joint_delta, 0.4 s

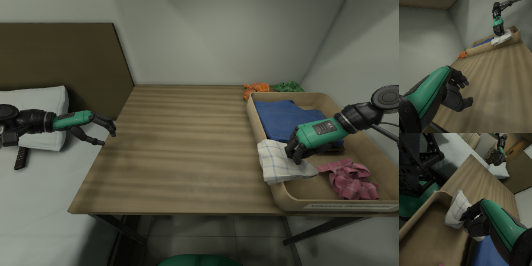R joints 24 73 -16 110 105 -81 -64, 403 -298 883, -1 -6 -100, 4 100 -6, 0, tips 10 52 119, 24 54 125, 3 61 127, -13 52 122, -27 53 109. L joints 21 49 2 86 108 -80 -57, 489 312 880, 2 -48 -88, -52 75 -42, 31, tips 15 -23 124, 21 -70 125, 4 -70 125, -13 -71 122, -27 -72 109. Torso joints 225. Base. Head 0 39. Camera 149 0 1274, 68 0 -74, 0 -100 0

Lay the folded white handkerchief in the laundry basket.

R448526497445520535411500t508522487i496482491m502487493r500500500l500500500 L500500500500500500500501t500500500i500500500m500499500r500500500l500500500 B500500500
